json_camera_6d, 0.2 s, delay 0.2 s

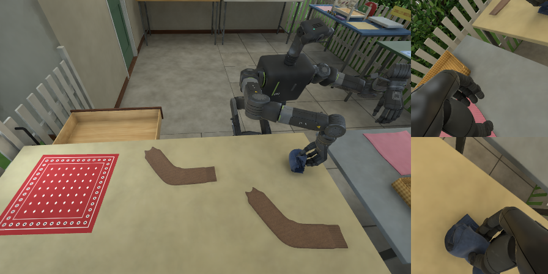R 451 97 899, -64 54 55, 77 43 47, 15, tips 15 30 125, 21 61 126, 4 60 125, -12 55 122, -28 56 110. L 861 -99 960, -2 69 72, 25 -70 67, 40, tips 15 -20 124, 21 -74 125, 4 -74 125, -12 -75 122, -28 -76 109. Base. Camera 902, 2 -69 -72
{"right": {"position": [0.451, 0.097, 0.899], "rotation": [-0.024, -0.723, 0.690, 0.772, 0.425, 0.473], "gripper": 0.015, "thumb": [0.015, 0.030, 0.125], "index": [0.021, 0.061, 0.126], "middle": [0.004, 0.060, 0.125], "ring": [-0.012, 0.055, 0.122], "little": [-0.028, 0.056, 0.110]}, "left": {"position": [0.861, -0.099, 0.960], "rotation": [-0.968, -0.194, 0.161, 0.251, -0.696, 0.673], "gripper": 0.040, "thumb": [0.015, -0.020, 0.124], "index": [0.021, -0.074, 0.125], "middle": [0.004, -0.074, 0.125], "ring": [-0.012, -0.075, 0.122], "little": [-0.028, -0.076, 0.109]}, "base": [0.000, 0.000, 0.000]}

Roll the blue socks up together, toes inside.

{"right": {"position": [0.486, 0.112, 0.915], "rotation": [-0.098, -0.723, 0.684, 0.549, 0.534, 0.643], "gripper": 0.011, "thumb": [0.016, 0.033, 0.124], "index": [0.021, 0.059, 0.125], "middle": [0.004, 0.059, 0.125], "ring": [-0.012, 0.055, 0.121], "little": [-0.028, 0.056, 0.110]}, "left": {"position": [0.860, -0.099, 0.960], "rotation": [-0.968, -0.194, 0.162, 0.252, -0.695, 0.673], "gripper": 0.040, "thumb": [0.015, -0.020, 0.124], "index": [0.021, -0.075, 0.125], "middle": [0.004, -0.074, 0.125], "ring": [-0.012, -0.075, 0.122], "little": [-0.028, -0.076, 0.109]}, "base": [0.000, 0.000, 0.000]}
